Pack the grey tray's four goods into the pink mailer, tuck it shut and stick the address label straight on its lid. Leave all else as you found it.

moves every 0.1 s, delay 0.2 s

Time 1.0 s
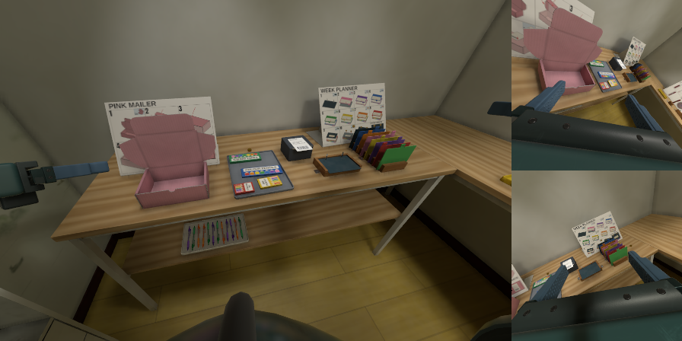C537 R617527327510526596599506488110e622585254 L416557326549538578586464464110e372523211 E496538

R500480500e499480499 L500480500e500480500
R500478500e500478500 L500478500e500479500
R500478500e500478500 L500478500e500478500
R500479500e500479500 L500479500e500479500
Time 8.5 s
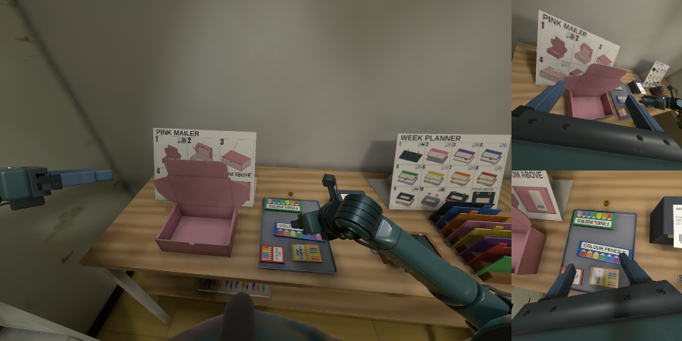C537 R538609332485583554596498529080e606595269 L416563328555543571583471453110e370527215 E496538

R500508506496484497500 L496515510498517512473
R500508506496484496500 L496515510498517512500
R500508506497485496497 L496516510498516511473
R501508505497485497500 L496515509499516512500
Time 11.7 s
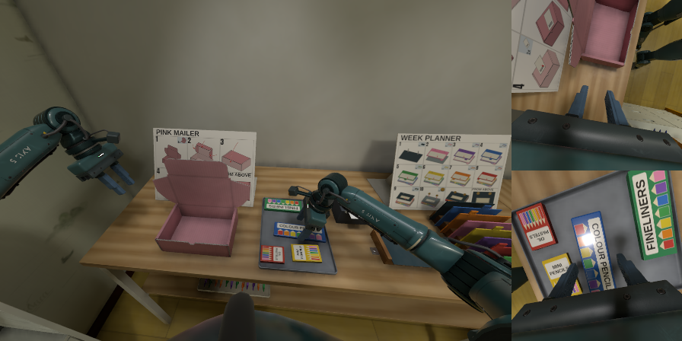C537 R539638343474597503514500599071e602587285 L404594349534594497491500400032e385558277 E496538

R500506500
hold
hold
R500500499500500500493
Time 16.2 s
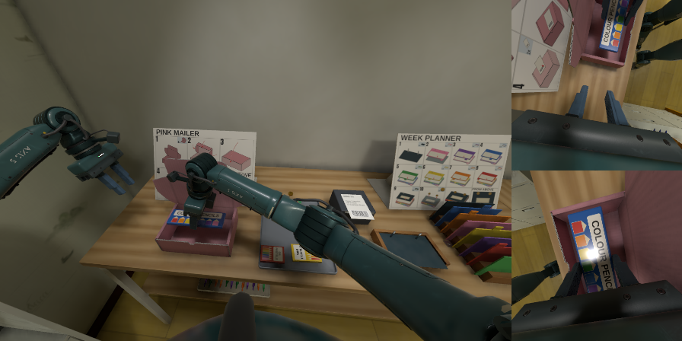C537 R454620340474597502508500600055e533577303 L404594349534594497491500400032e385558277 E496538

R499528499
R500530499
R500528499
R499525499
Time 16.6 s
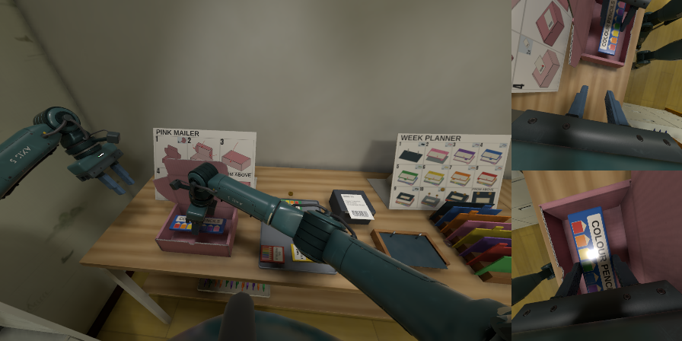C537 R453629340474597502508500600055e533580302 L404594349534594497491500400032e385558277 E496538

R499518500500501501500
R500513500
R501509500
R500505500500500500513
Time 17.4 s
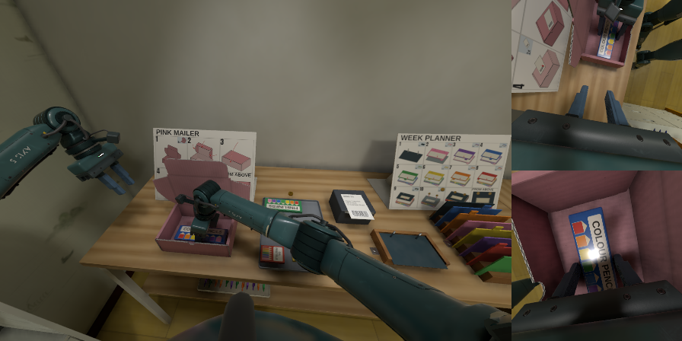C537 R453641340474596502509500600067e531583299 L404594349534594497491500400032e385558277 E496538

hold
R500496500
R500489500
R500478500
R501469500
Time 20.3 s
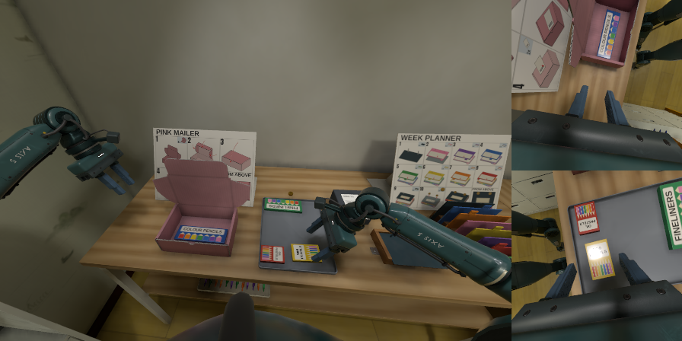C537 R543627323454589503505500600078e620581267 L404593349534594497491500400032e385558277 E496538

R499503501500500500496
R499507501500499500495
R498514501e494509499
R497518501500499500500
R497521501500499500500
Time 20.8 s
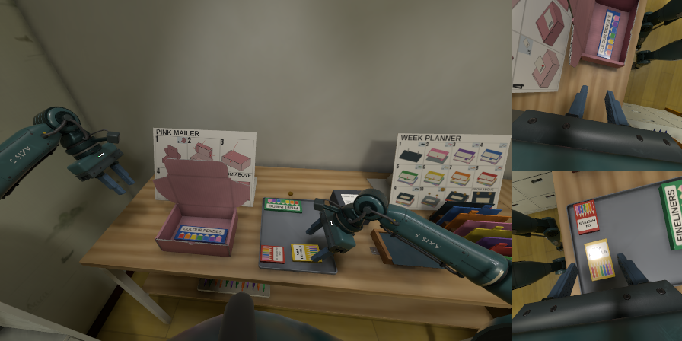C537 R543629323454589502505500600073e619582267 L404593349534594497491500400032e385557277 E496538

R498521501500499499500
R498518501
R499514500
R500509500
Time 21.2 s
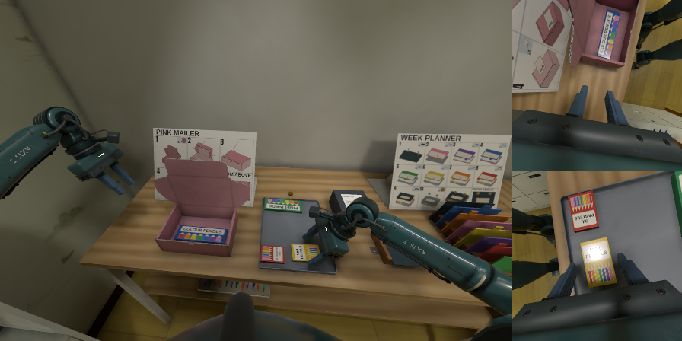C537 R541637324455589501503500600073e616586267 L404594349534594497491500400032e385558277 E496538

R500506500
hold
R500501500
R501500500500499500493
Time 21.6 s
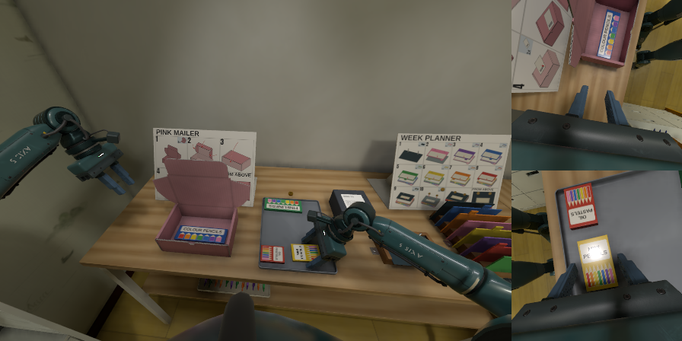C537 R541641323455589501503500600073e615587266 L404594349534594497491500400032e385558277 E496538

hold
R500500501500500500500
R500500501500500500493
hold
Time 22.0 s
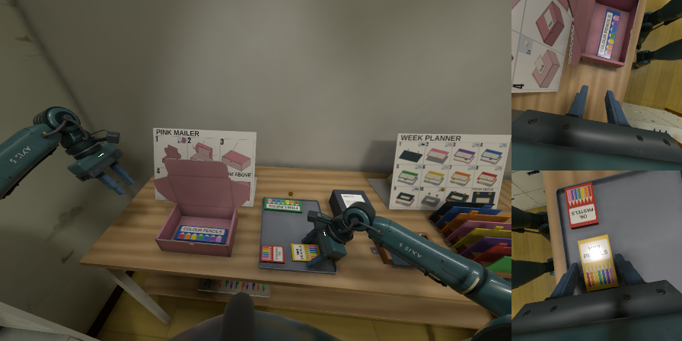C537 R541641323455589501502500600066e615587266 L404594349534594497491500400032e385558277 E496538

R500500500500500500493
hold
R500500500500500500493
hold
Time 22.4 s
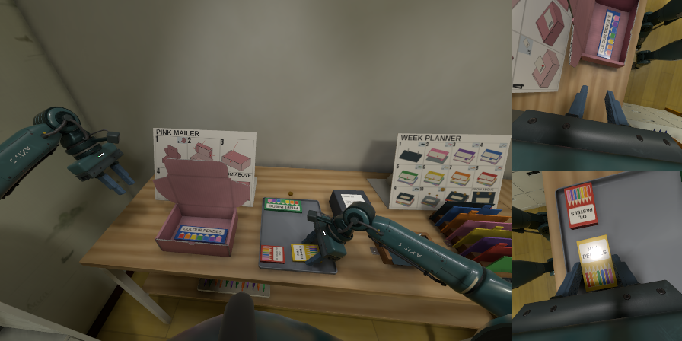C537 R541641324455589501503500600055e615587267 L404594349534594497491500400032e385558277 E496538

R500500500500500500493
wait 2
R500496500
R499491500
R496484500
R490480501
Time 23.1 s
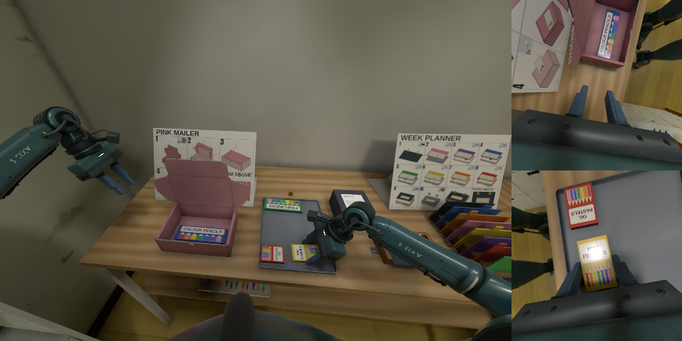C537 R541640324455589501503500600054e615587267 L404594349534594497491500400032e385558277 E496538

R480477503
R469477504500501500500
R458479505
R452482506
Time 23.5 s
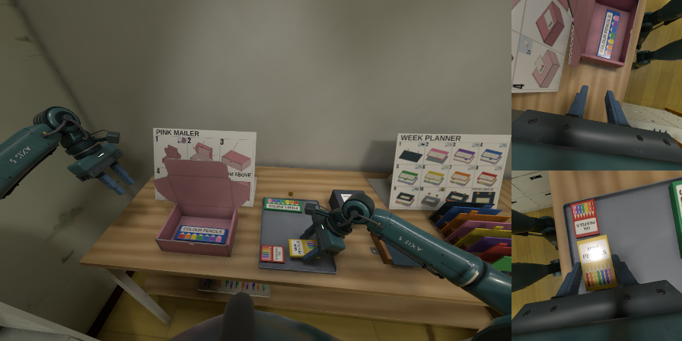C537 R537633324455589501503500600054e614587270 L404593349534594497491500400032e385558277 E496538

R448485508500501501500
R447487509
R447489509
R447490510500501500500
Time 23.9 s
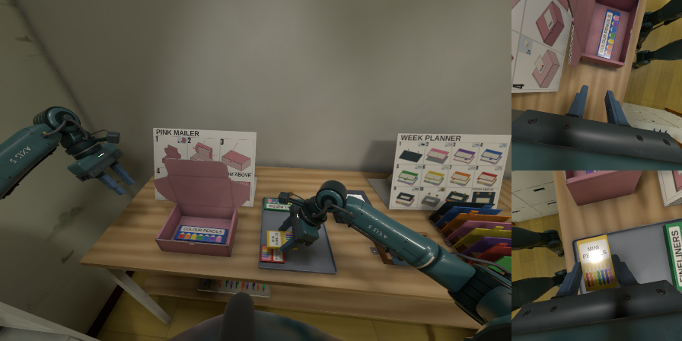C537 R518625327455589501504500600054e601591281 L404594349534594497491500400032e385558277 E496538

R446493512e451504523
R447494512
R447495512501501500500
R447495513
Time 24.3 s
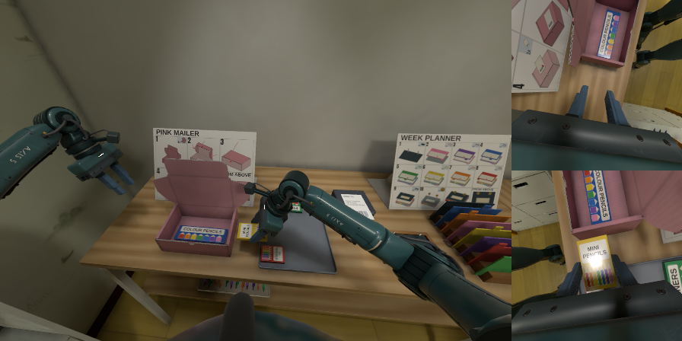C537 R496621331455589501505501600054e582593292 L404594349534594497491500400032e385557277 E496538

R446496512
R445497511500501501500
R445499510
R447500510e449487503
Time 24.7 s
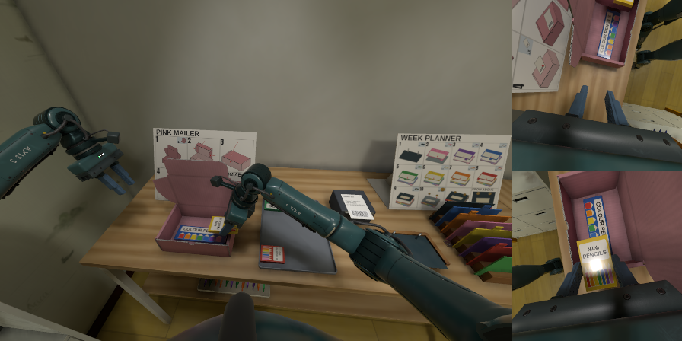C537 R474619335455589502506500600054e562591299 L404594349534594497491500400032e385558277 E496538

R451500509501501500500
R459500507
R471500505501501501500
R482501504500501501500
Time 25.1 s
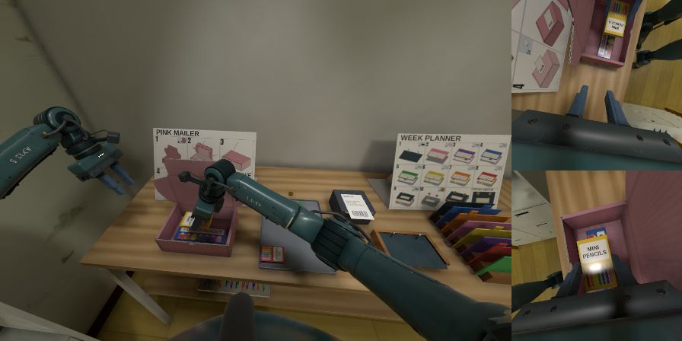C537 R452619339455589502507501600054e541584301 L404594349534594497491500400032e385558277 E496538

R491501503
R497500501
hold
hold
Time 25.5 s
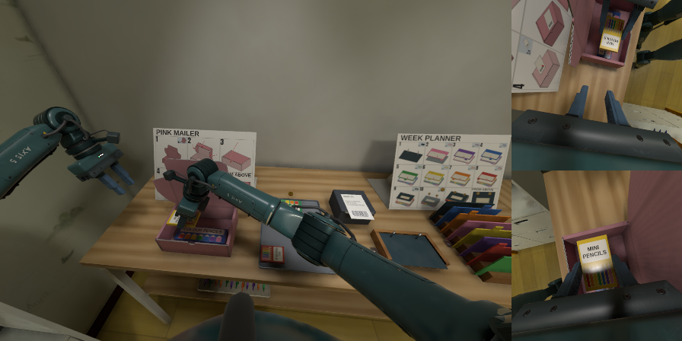C537 R443619340455589503508500600054e532580301 L404594349534594497491500400032e385558277 E496538

R500505500
R500510500
R501519500
R502525500
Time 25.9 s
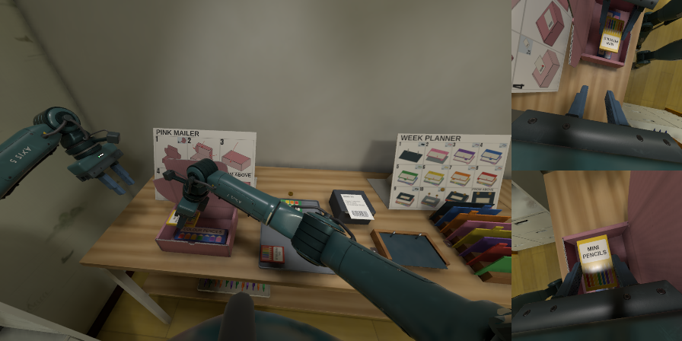C537 R443620340455589503508500600054e532580301 L404594349534594497491500400032e385558277 E496538

R502530500
R502530500
R501526500
R501519501
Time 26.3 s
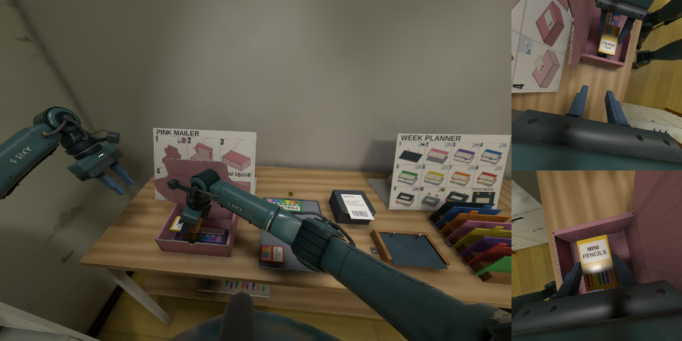C537 R443629340455589503508500600054e532583299 L404594349534594497491500400032e385558277 E496538

R500511500
R500506500501500500513
hold
R500501500500500500500
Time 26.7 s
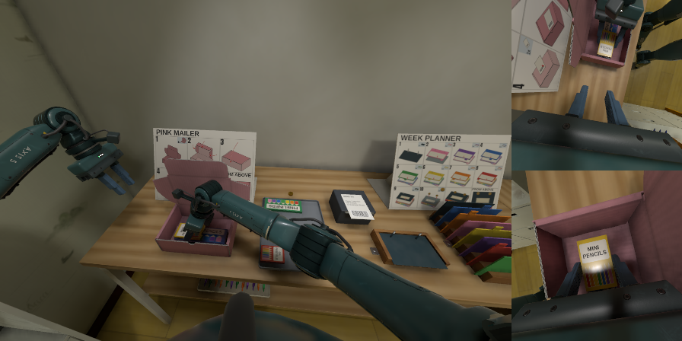C537 R444638340455589503508500600054e531585297 L404594349534594497491500400032e385558277 E496538

hold
hold
hold
R500495500
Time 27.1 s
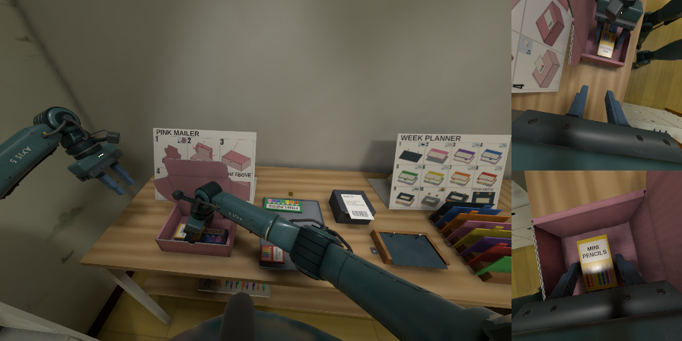C537 R443639340455589504508500600067e531585297 L404594349534594497491500400032e385558277 E496538

R500489500
R500479500
R501472500e504496505
R505467499e508497506
R511467497e513499506
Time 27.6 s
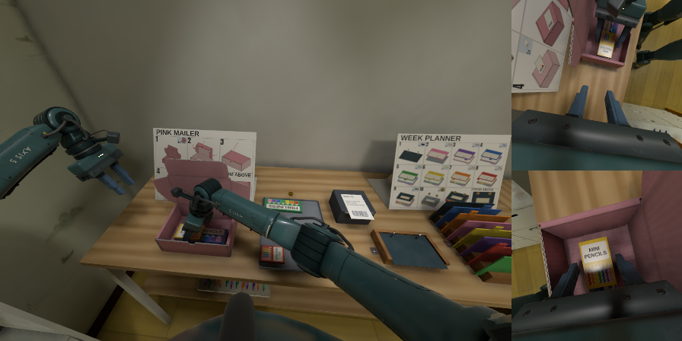C537 R443634340455589504508500600067e532584298 L404594349534594497491500400032e385558277 E496538

R520473494500500501500
R530482491
R541492489500500502500
R547498487500500502503
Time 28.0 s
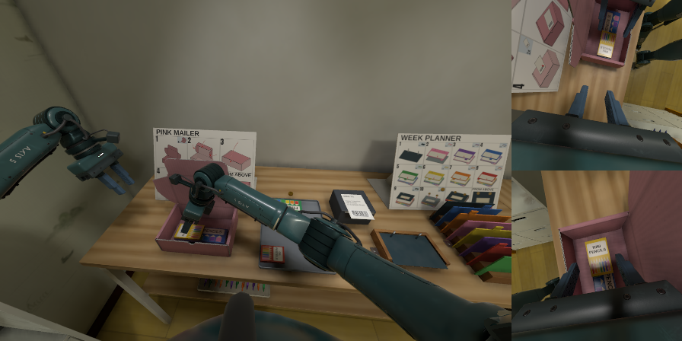C537 R448621339454589504508500600067e538584301 L404593349534594497491500400032e385557277 E496538

R551503487499499502500
R551504486499499502503
R552506487e549515482
R550507487500500502500
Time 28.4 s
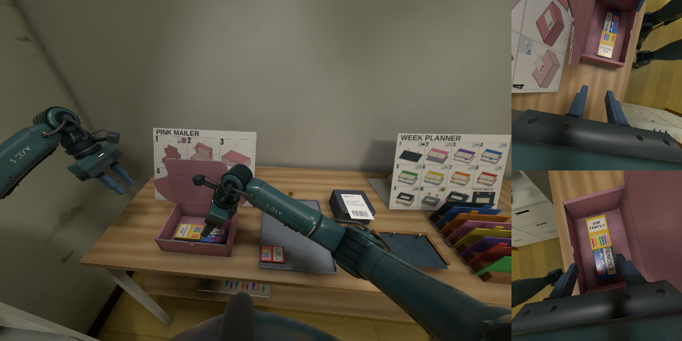C537 R466619335452587504508499600070e557591299 L404593349534594497491500400032e385558277 E496538

R551508488500500502500
R551508488500499502500
R550509488500499502500
R550510488
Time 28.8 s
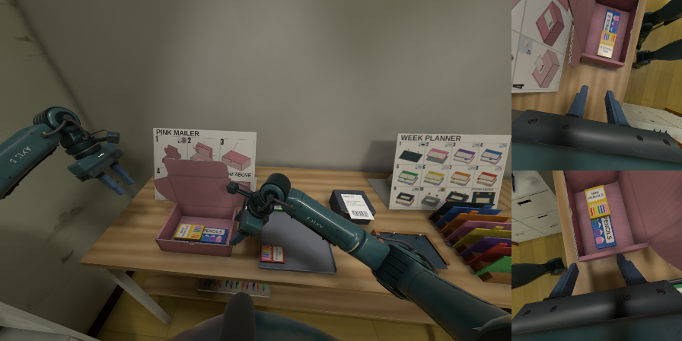C537 R488621330449586505508499600070e578596291 L404594349534594497491500400032e385558277 E496538

R544509489499500502500
R537508490
R528506493500499501500
R518504496
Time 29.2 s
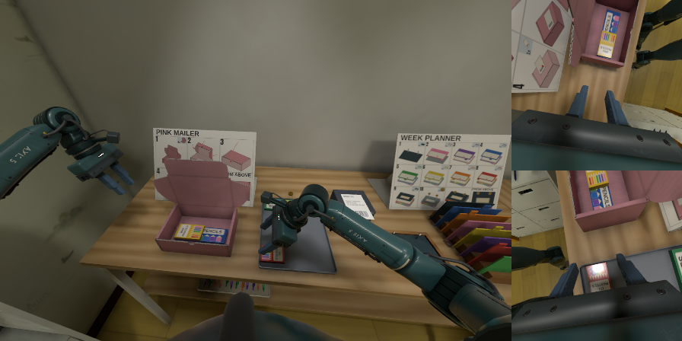C537 R508625325447584504508500600070e597595281 L404594349534594497491500400032e385558277 E496538

R508502498500500500500
hold
R500500500
hold
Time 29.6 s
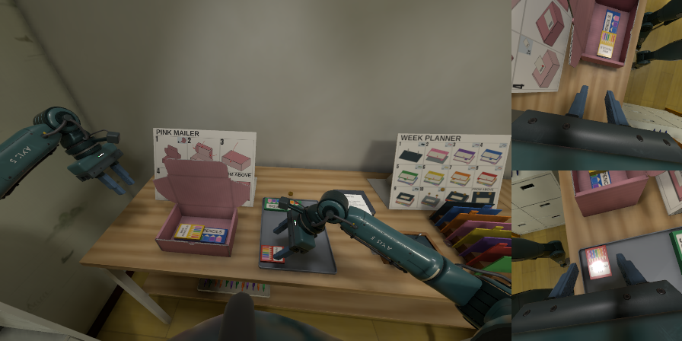C537 R516626323446584504507500600070e604593275 L404594349534594497491500400032e385558277 E496538

R500501500500500500496
R499504501
R498508501500500500497
R497513501
R496517500
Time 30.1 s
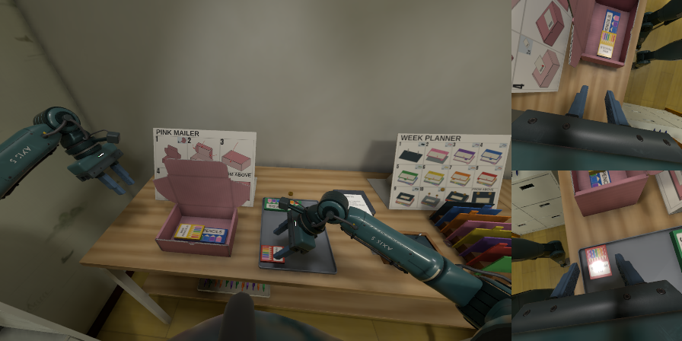C537 R516627323446584504507500600066e604593275 L404594349534594497491500400032e385558277 E496538

R495521500
R496522500
R498518501
R499514500500499500500e496506496
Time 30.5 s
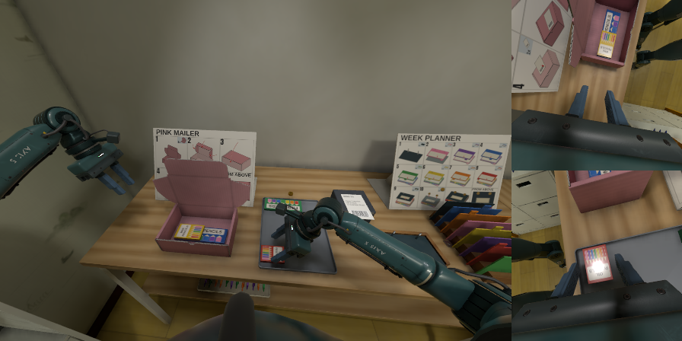C537 R514634323446584504507500600065e603595274 L404594349534594497491500400032e385558277 E496538

R500509500
R500505500
hold
hold
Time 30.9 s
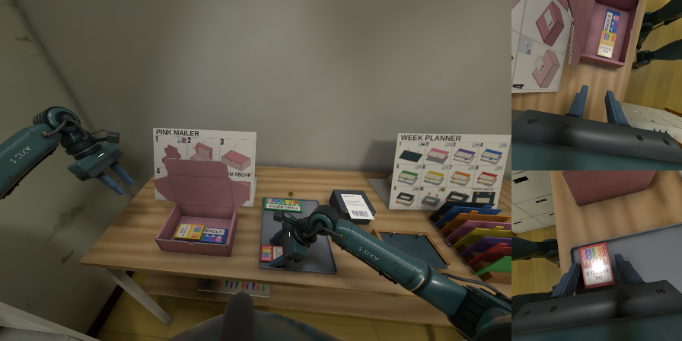C537 R514640323446584503506500600065e601597273 L404593349534594497491500400032e385557277 E496538

R500500500500500500493
hold
R500500500500500500493
R500500500500500500493
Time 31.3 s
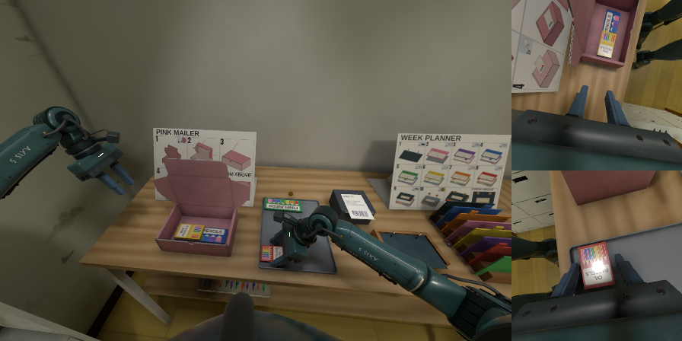C537 R514640323446584504506500600061e601597273 L404593349534594497491500400032e385557277 E496538

R500500500500500500493
hold
hold
R500500500500500500493
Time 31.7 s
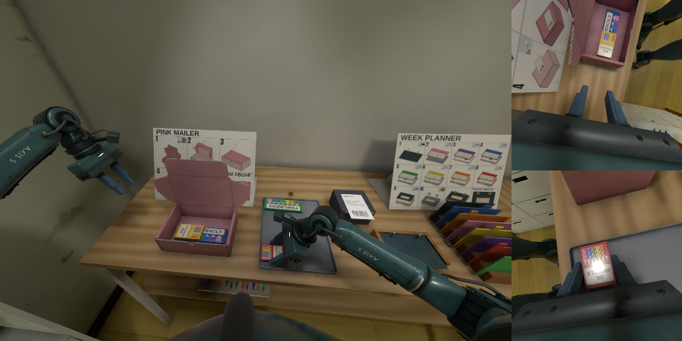C537 R514640323446584504506500600051e601597273 L404593349534594497491500400032e385557277 E496538

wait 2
R500496500
R500491500
R497484501
R492478502
R482472504
R473470506
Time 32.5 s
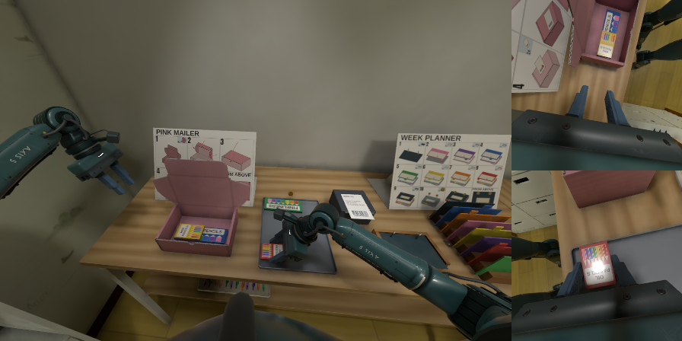C537 R513637323446584504506500600051e601597274 L404593349534594497491500400032e385557277 E496538

R464473510500501500500
R458477513
R454481516
R452485518
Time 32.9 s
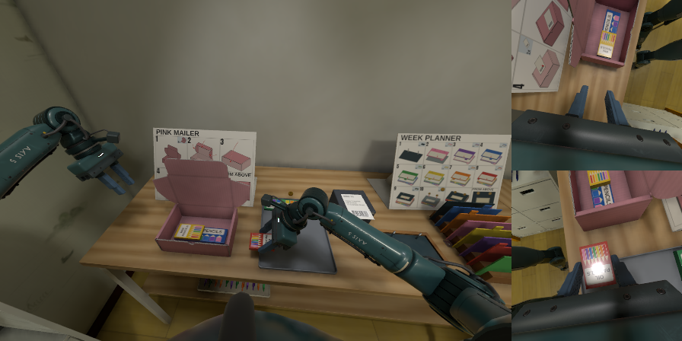C537 R503625326446584504507500600051e593596282 L404593349534594497491500400032e385557277 E496538

R452490518
R451493518500501501500e453495518
R455496516
R461498512
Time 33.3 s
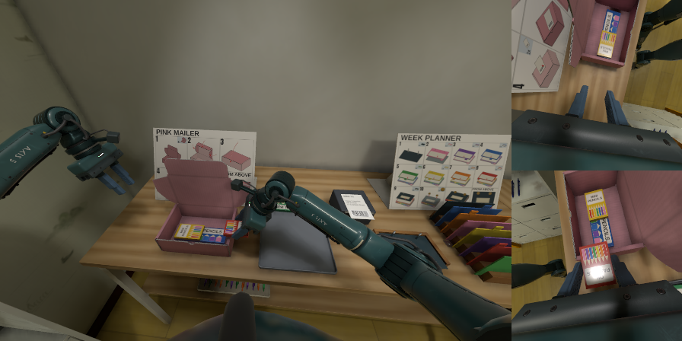C537 R483619333446584503507500600051e575595294 L404593349534594497491500400032e385557277 E496538

R471499509
R482500506
R492500503
hold
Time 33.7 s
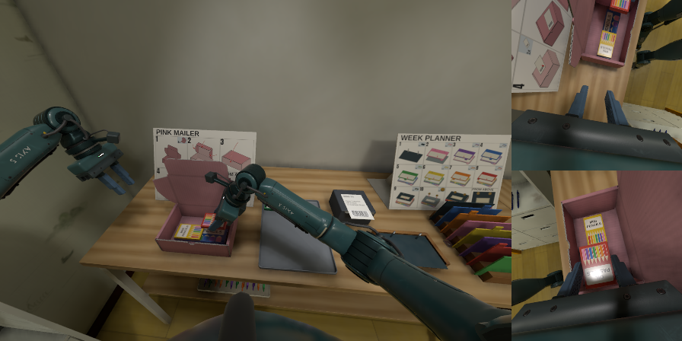C537 R467618338446584504508500600051e559592298 L404594349534594497491500400032e385558277 E496538

hold
hold
R500505500
R500511500
R500519500
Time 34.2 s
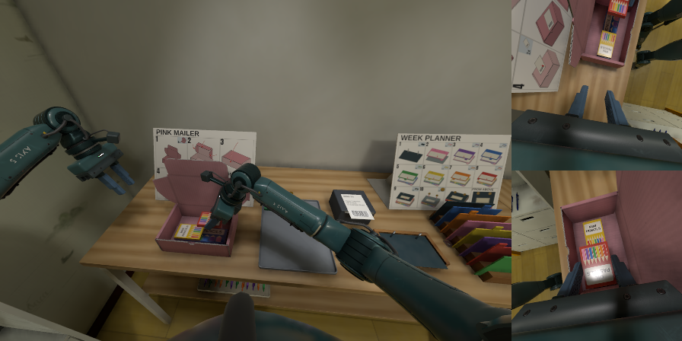C537 R465618339445584504508500600051e557591299 L404594349534594497491500400032e385558277 E496538

R499526501
R499530501
R499530501
R500526500
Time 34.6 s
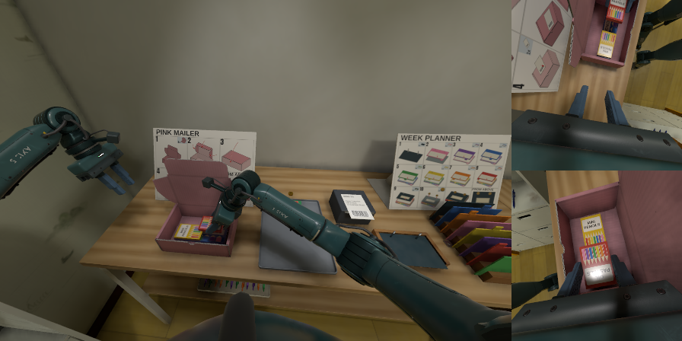C537 R465626339446584504508500600051e557593297 L404594349534594497491500400032e385558277 E496538

R500519500
R500511500
R500507500500500499513
hold
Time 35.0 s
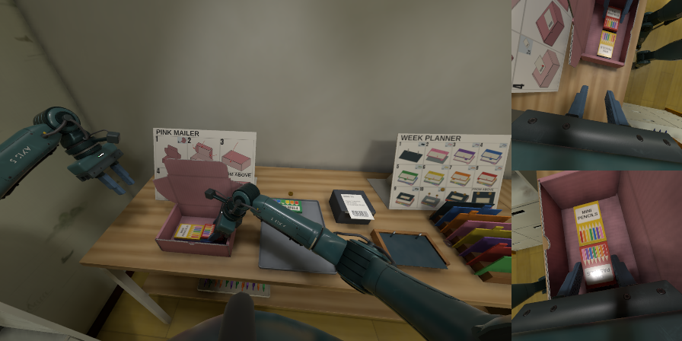C537 R464636339445584504508500600051e556596295 L404594349534594497491500400032e385558277 E496538

hold
hold
hold
hold
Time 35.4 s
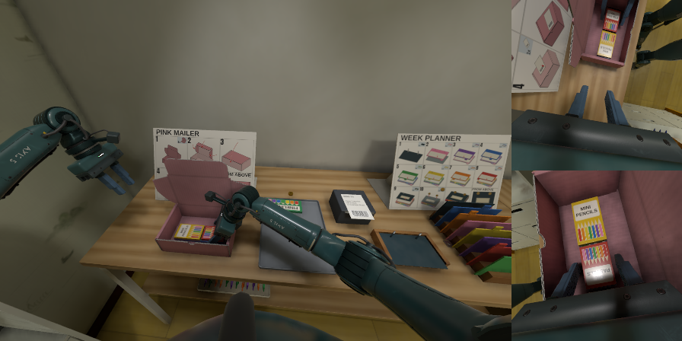C537 R464638339446584504508500600064e556596295 L404594349534594497491500400032e385558277 E496538

R500495500e499502498
R500488500
R500478500
R501470500
R507467499
R514468499
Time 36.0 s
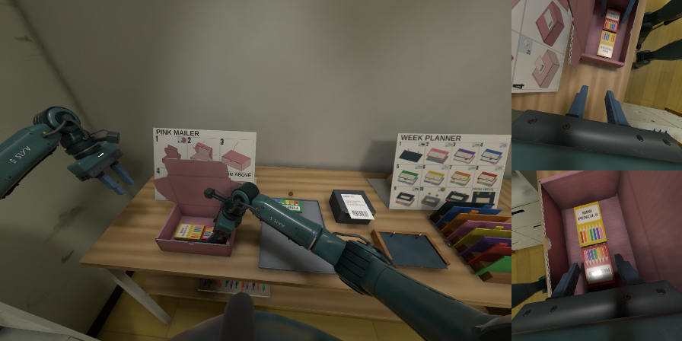C537 R464633339446584504508500600064e556595295 L404593349534594497491500400032e385557277 E496538

R526477498
R537486497500500500493
R546497499
R551503503500501500493e540504487
